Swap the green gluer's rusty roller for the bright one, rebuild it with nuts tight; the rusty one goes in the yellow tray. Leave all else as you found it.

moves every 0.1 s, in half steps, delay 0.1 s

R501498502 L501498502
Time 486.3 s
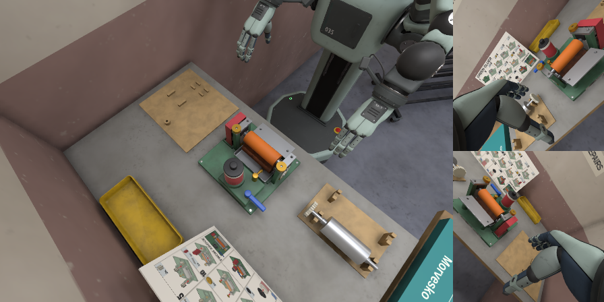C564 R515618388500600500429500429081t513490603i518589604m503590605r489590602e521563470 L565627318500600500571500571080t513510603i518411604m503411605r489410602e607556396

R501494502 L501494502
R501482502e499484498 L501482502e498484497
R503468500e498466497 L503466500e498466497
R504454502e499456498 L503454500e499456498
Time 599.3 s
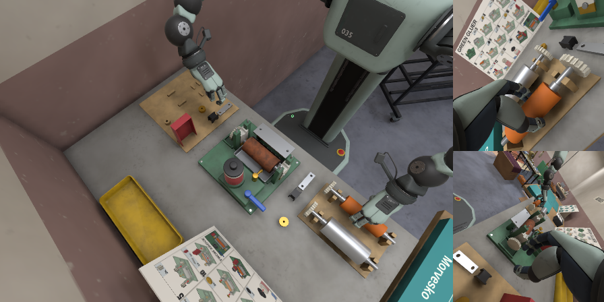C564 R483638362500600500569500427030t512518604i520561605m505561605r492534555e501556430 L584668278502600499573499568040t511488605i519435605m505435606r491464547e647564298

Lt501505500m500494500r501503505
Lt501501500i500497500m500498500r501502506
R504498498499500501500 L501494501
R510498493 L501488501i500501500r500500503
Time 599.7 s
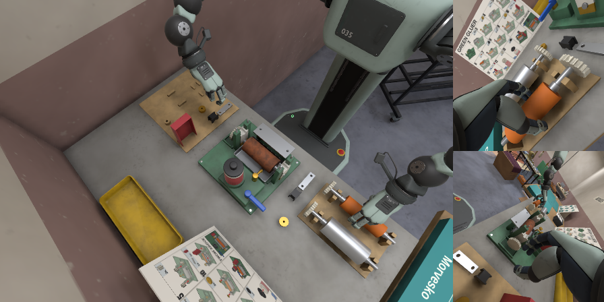C564 R483638362500600500569500427030t512518604i520561605m505561605r492534555e501556430 L584668278502600499573499568053t512494605i519428605m505428606r492466552e647564298

R517496488496500504500 L503474503t500499500r500500502
R522496482493500504500 L503456503
R529496475492500506500 L493440510497514500500r500500501
R534496469492500509500 L478434518493534499500
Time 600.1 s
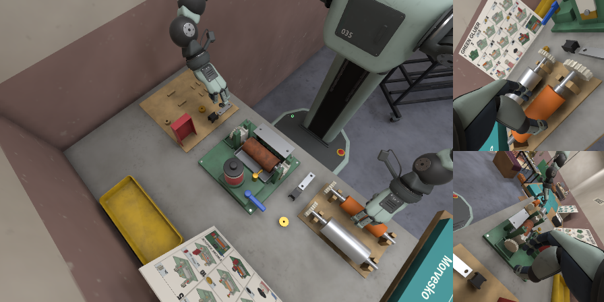C564 R487637358497600497569500427030t512518604i520561605m505561605r492534555e503554429 L584661278501600499574500567051t513493605i519429605m505429606r492466555e650559302

R540498463490500510500 L459436530490552499500
R544500459490500510500 L438440541489562500500
R542500457490500510500 L425448548489566500500
R541502459489500509500 L420456551489566500500
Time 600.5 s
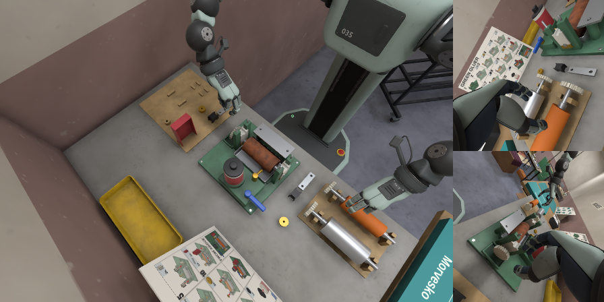C564 R495637350489599491569500427030t512518604i520561605m505561605r492534555e506551424 L573648285499600491594503533051t513493605i519429605m505429606r492466555e648553306

R537506466489500509500 L418464553489566500500
R532510472492500509500 L419468555489566500500e443494496
R525512479493500507500 L417472557489568500500
R517516488496500504500 L416478555490566502500
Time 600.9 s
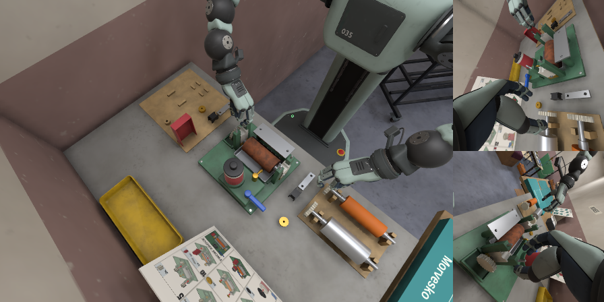C564 R502639343483597485569500427030t512518604i520561605m505561605r492534555e508550421 L557641294494599485599504489051t513493605i519429605m505429606r492466555e640551306

R508516497497500503500 L416486555490564502500
R503516500 L418494553490562502500
R501512501 L435504543490554502500
R500506503 L456516530493540502500
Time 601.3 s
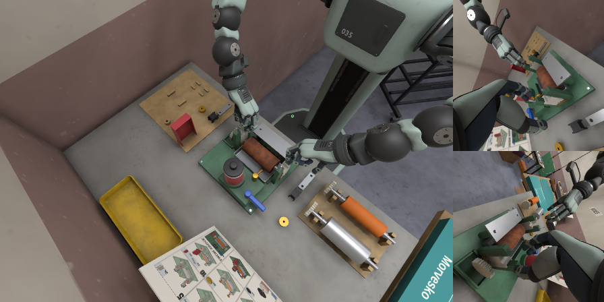C564 R504642341481597483569500427030t512518604i520561605m505561605r492534555e508551418 L538638305485597482582502443051t513493605i519429605m505429606r492466555e622551307

L477520516496524502500
L495518506499510501500
R503498500 L501512501
L503506500
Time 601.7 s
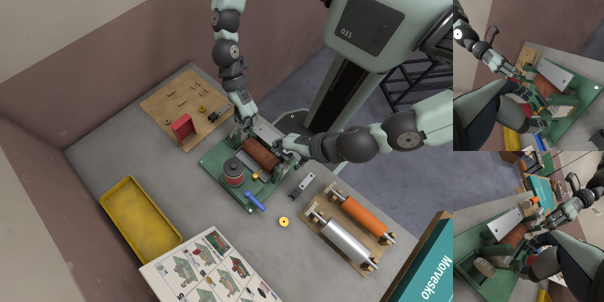C564 R504644341481597483569500427030t512518604i520561605m505561605r492534555e508552418 L531642309481597482568500427051t513493605i519429605m505429606r492466555e613554307

L501502501
hold
hold
hold
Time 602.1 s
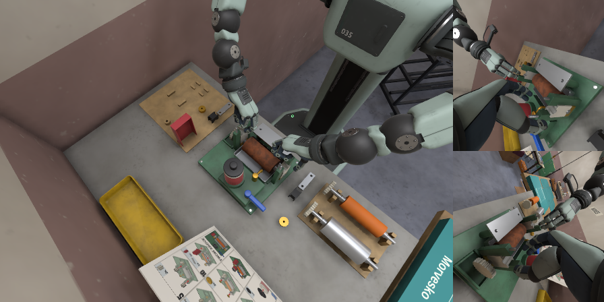C564 R504643341481597483569500427030t512518604i520561605m505561605r492534555e508552418 L531643309481597482569500427051t513493605i519429605m505429606r492466555e613554307

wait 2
R502500504 L503500500
hold
R500498503
L501498501
hold
R501500501 L501500501t500498500i500502500m500503500
R503506503 L504506501t500495500i500505500m500505499
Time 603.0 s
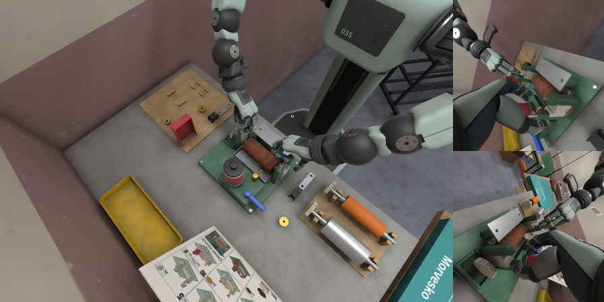C564 R504644341481597483569500427030t512518604i520561605m505561605r492534555e508552418 L532643309481597482569500427051t513493605i519429605m505429606r492466555e613554306

R504512504 L507514501t500492500i500508500m500505499
R503518503 L506520503t500496500i500505500m500505500
R501524501 L503524503t500496500i500505500m500505500
R501526501 L501528501t500496500m500504500
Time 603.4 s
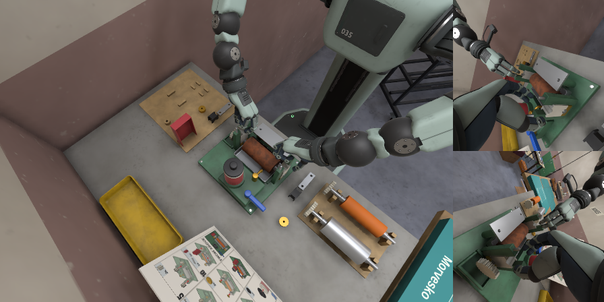C564 R504646341481597483569500427030t512518604i520561605m505561605r492534555e507553417 L532646309481597482569500427039t513487605i519435605m505434605r492466555e612556306

R501526501 L501528501
R501526501 L501528501t500496499i500503499m500502499
R501524501 L501526501t501487497i500508498m500507498r500500498
R503520503 L501522501t500497500i500501500m500501500r499500500
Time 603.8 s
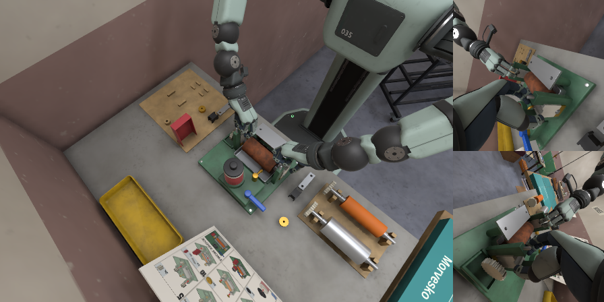C564 R504653341481597483569500427030t512518604i520561605m505561605r492534555e505557415 L532653309481597482569500427030t513482604i519440605m505439605r492466555e609560304

R501512501 L501514501t500502501i500498501m500499501r500500501
R500506503 Lr500500501
L503502503
Lt500502500m500499500
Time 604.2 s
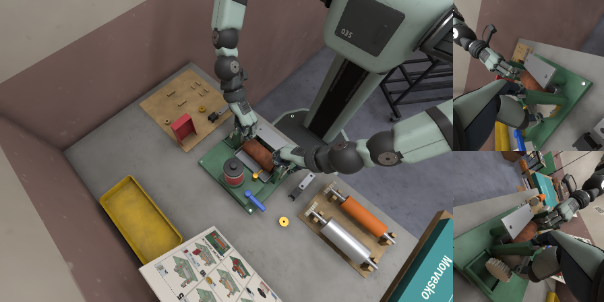C564 R504655341481597483569500427030t512518604i520561605m505561605r492534555e505558414 L532656309481597482569500427028t513481605i519440605m505440605r492466555e609561304

hold
Rt500501500i500497500m500498500 Lt500496500i500502500m500502500
Rt500504500i500495500m500495500 Lt500494500i500505500m500505500
Ri500495500
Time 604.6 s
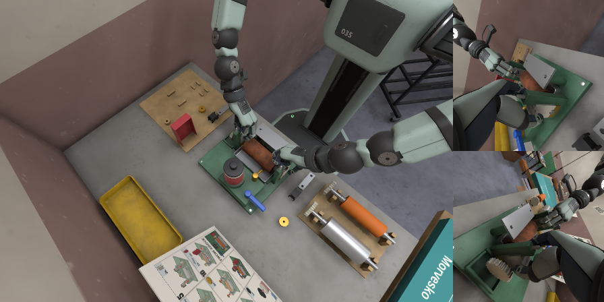C564 R504655341481597483569500427029t512519604i520560605m505560605r492534555e505558414 L532656309481597482569500427027t513480605i519440605m505440605r492466555e609561304

Rt500504500i500494500m500495500 Lt500495500i500505500m500505500
Rt500503500i500494500m500495500 Lt500496500i500505500m500505500
Rt500503500i500498500m500495500 Lt500500499i500501500m500501500
Rt500501500i500498499m500499500 Lt500496499i500503499m500502499
Rt501505499i499496499m500498499r500500499 Lt501491497i500504498m500503498r500500498
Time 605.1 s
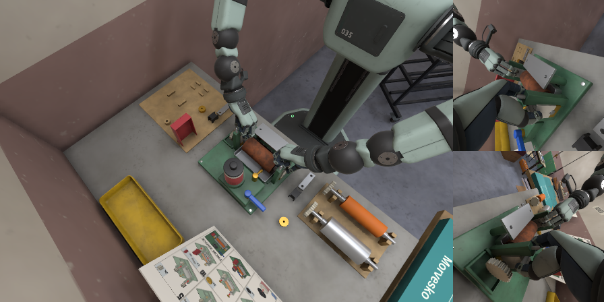C564 R504655341481597483569500427020t512522604i520555606m506555606r492534555e505558414 L532656309481597482569500427019t513477604i520445606m505444605r492466555e609561304

Rt501510498i499494498m499496498r500500497 Lt501488497i499506498m500505498
Rt501511497i499493498 L501498501r500500497
R503498503t501511497i499492498m500494498 L501496501m500505498
R501492501m500494498r500500498 L501490501i500506498r500500498
R501484501r500500498 L501484501r500500498
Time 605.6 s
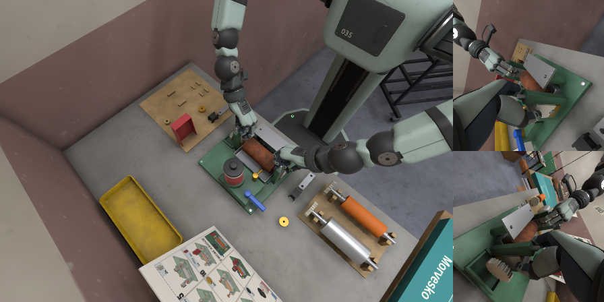C564 R504655341481597483569500427018t512524604i520554606m505554605r492534553e505558414 L532656309481597482569500427018t513475604i519445605m505445605r492466552e609561304

R503472503r500500498 L503474503r500500498
R503460503 L503462503
R501446501r500500498e508480521 L501446501i499506499r500500498
R501438501e509476525 L503436503
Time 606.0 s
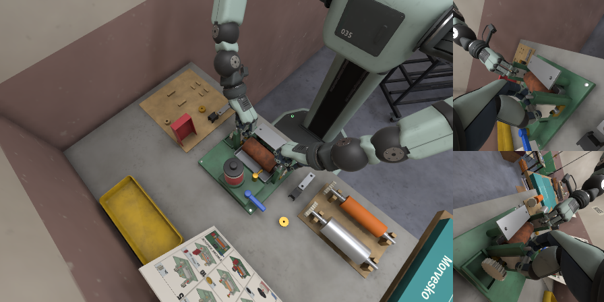C564 R504650341481597483569500427018t512523604i520554606m505554605r492534550e506555416 L532651309481597482569500427018t513475604i520445605m505445605r492466550e611558305

R503432503e515472522 L503432503
R499428504r500501498 L503432500r500499498
R489428509 L503434494
R474436517 L502442486
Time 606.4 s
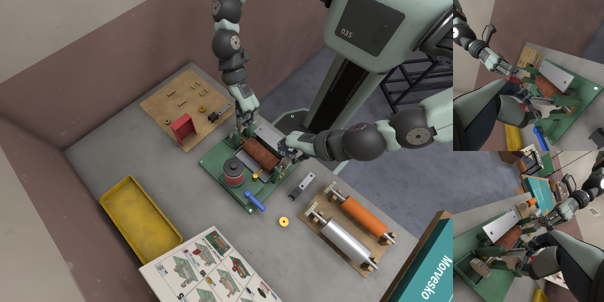C564 R504636341481597483569500427018t512523604i520553606m505554605r492534548e510548422 L533637309481597482569500427018t513475604i520445605m505445605r492466548e616551308

R447462530 L505470472e511502494
R427494544r500501499 L507502457r500499499e502518483
R416530550 L505536447e491534475
R416556550 L506562443
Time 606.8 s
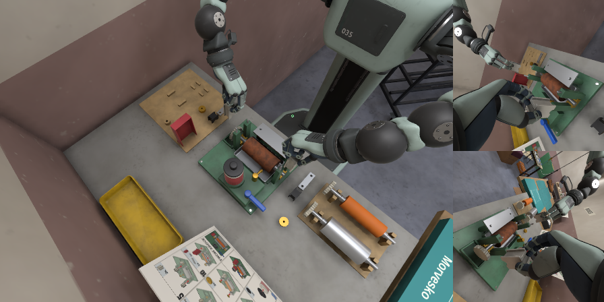C564 R493628347481597482569500427018t512523604i520553606m505554605r492535547e509547429 L534630303481597483569501427018t513475604i520445605m505445605r492465547e619550308

R425574545 L507580446
R436586542 L507590452
R449596534 L507594463
R463596525500498503500 L506590473
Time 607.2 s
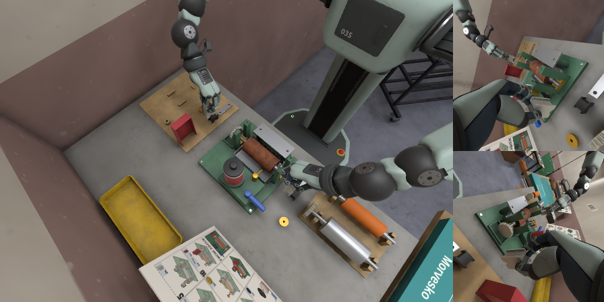C564 R476643357482597482569500427018t512523604i520553606m505554605r492536546e500558430 L535647291481597483569500427018t513475604i520445605m505445605r492464546e614561301

R479586516 L504578484
R493568507 L503560494
R500548503 L504544498
R501530501 L503530500
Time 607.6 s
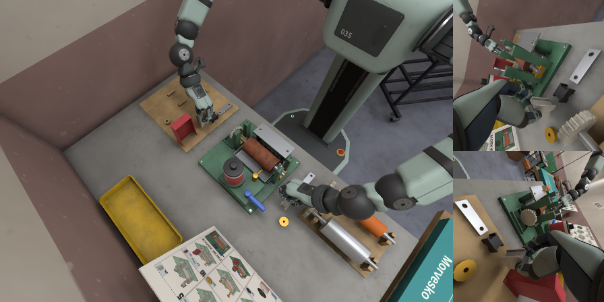C564 R470662360481597482569500428018t512523604i520553606m505554605r492536546e494570427 L535664287481597483569500427018t513475604i520445605m505445605r492464546e610572298

R501516501 L501516501
R503506500 L501506501
R504502501
hold
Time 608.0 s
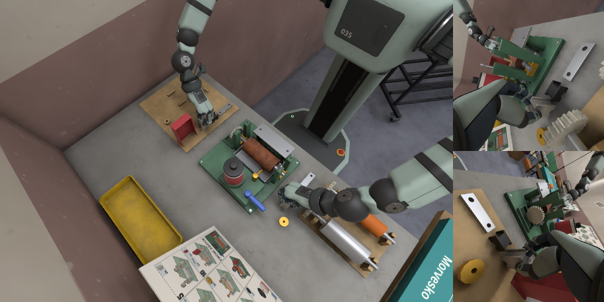C564 R470666360481596482569500428018t512523604i520553606m505554605r492536546e493573426 L535669286481597482569500427018t513475604i520445605m505445605r492464546e608575297

L501500501
hold
Rt501508498i499496499m500497499 Lt501493498i499505499m500504499
Rt500502500i500499500m500499500 Lt500498500i500501500m500501500
Rt500499500i500501500m500501500 Lt500501500i500499500m500499500
hold
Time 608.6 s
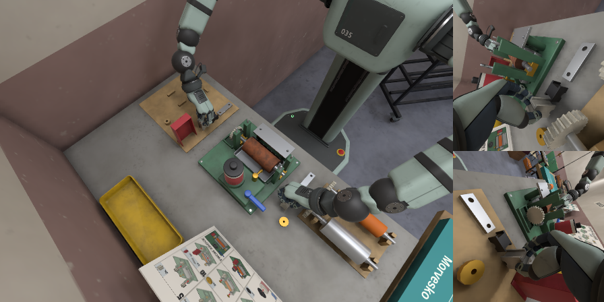C564 R470667360481596482569500428019t512522604i520553606m505554605r492536546e493573426 L535669287481597482569500427019t513476604i520445606m506445605r492464546e608575297

Ri500501500m500501500 Li500499500m500499500
R501500501t500499500i500501500m500501500 Lt500501500i500499500m500499500
Rt500497500i500504500m500504500 Lt500503500i500496500m500496500
Rt501492500i500509500m500507500r500499503 Lt500508500i500493500m500493500r500501503
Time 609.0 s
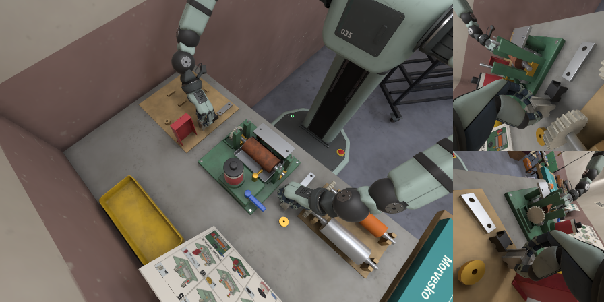C564 R470667360481597482569500428022t512521604i520555606m505555605r492536546e493573426 L535669286481597482569500427022t513478604i520443606m506443605r492464546e608575297

Rt501491500i500511500m500510500r500499504 Lt500510500i500491500m500490500r500501504
Rt501489500i500511500m500511500r500499504 Lt500512500i500490500m500489500r500501504
Rt500489500i500511500m500512500r500499505 Lt500512500i500489500m500489500r500501505
Rt500491500i500509500m500509500r500499505 Lt500512500i500489500m500489500r500501505
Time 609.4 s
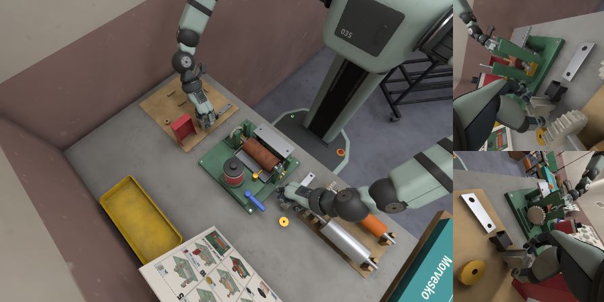C564 R470667360481597482569500428044t513510605i520567606m505567605r492535551e493573426 L535669287481597482569500427044t513489605i520432606m506431605r492465550e608575297

Rt500496500m500506500 Lt500509500i500491500m500491500
Lm500495500r500500502
Rr500500501
hold
hold
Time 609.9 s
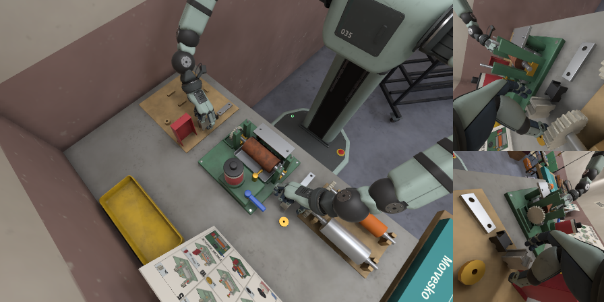C564 R470667360481597482569500428058t512504605i520575606m505575605r492534555e493573426 L535669286481597482569500427065t513500605i520422606m506421605r492466555e608575297

hold
R501496501
R501492501 L503492503
R501486501 L503484503
R503476503 L503474500
R504460501500504497500 L503466500500496500500
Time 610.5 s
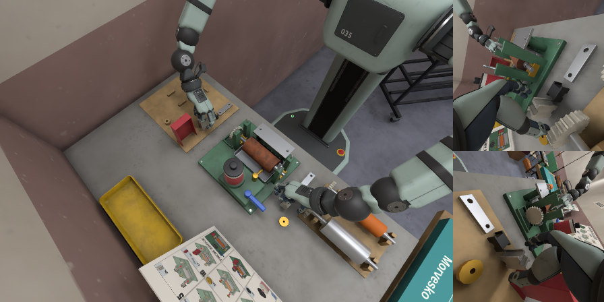C564 R470665360481597482569500428058t512504605i520575606m505575605r492534555e493572426 L535667287481597482569500427065t513500605i520422606m506421605r492466555e609574297

R507442498500520494500 L504464501503484500500
R515426495498540493500 L507462498506472500500
R539414484498554490500e531434537 L514458491508460500500e538478497
R563412474500564489500e541430530 L523454484508452500500
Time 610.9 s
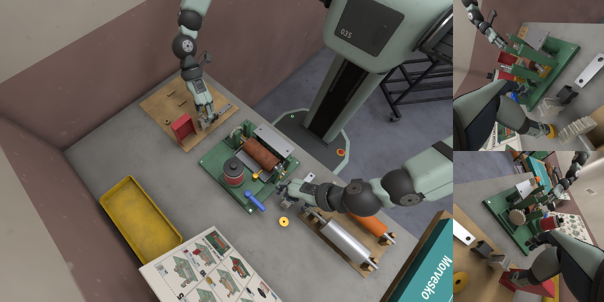C564 R474650359482597487548497412058t512504605i520575606m505575605r492534555e498560433 L537658286485597483582502442065t513500605i520422606m506421605r492466555e615568298

R588426461498568487500 L533460476510448501500
R603450454498568487500 L541470470510446501500
R610474449499568486500 L544480467511446500500
R613492449499568486500 L544486464511446500500
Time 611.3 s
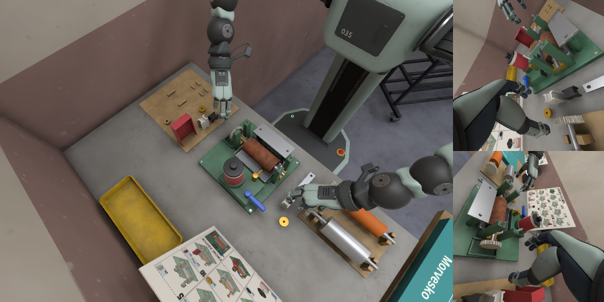C564 R492638351486599494505495400058t512504605i520575606m505575605r492534555e507549433 L544652281491598485597505475065t513500605i520422606m506421605r492466555e624563298

R614506451498568485500 L545492463510446498500
R613516452497568486500 L547496464510446498500
R609530456498568487500 L548500466510446501500
R595540463498562487500 L548502466510446501500
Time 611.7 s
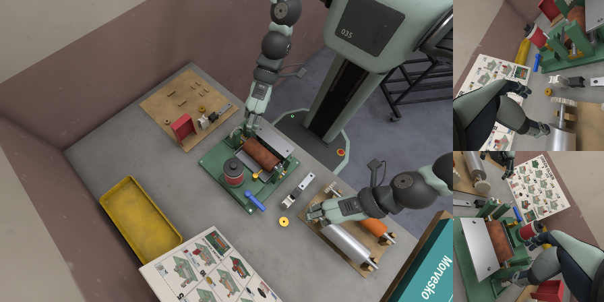C564 R516641341493600499455496411058t512504605i520575606m505575605r492534555e524541413 L554651273496599490599505516065t513500605i520422606m506421605r492466555e633561298

R570544472497550489500 L545504466510446498500
R541540486497536492500 L543506469510448498500
R517530497500520494500e510526463 L534506475507454498500e510506495
R504518501e489520482 L530504479506462500500e507506496
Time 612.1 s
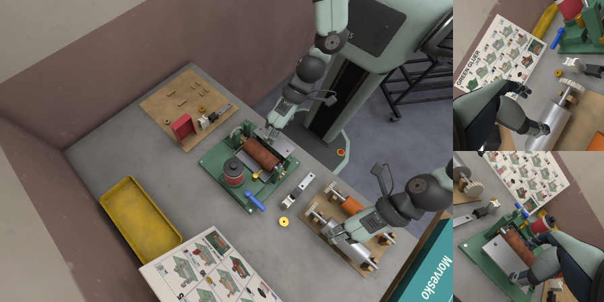C564 R529650336500600500428500430058t512504605i520575606m505575605r492534555e540545394 L564652265499600497585502553065t513500605i520422606m506421605r492466555e638561299

R500510503e483514492 L522504485506472500500e500504497
R500504503e484512496 L517504491503482500500
L508500497500492500500
hold
